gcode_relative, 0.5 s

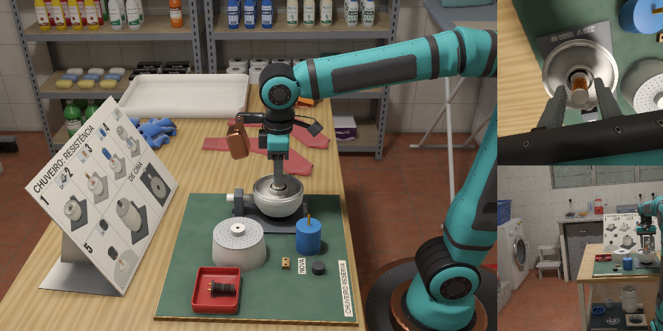R 508 -2 133, 0 0 -100, 7 100 0, 40. Camera 564 1036 805, 1 -85 -53, -100 1 -3

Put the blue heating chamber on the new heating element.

G91 G1 X-7.2 Y12.6 Z33.7 A0.0 B0.0 C0.0 S73.6
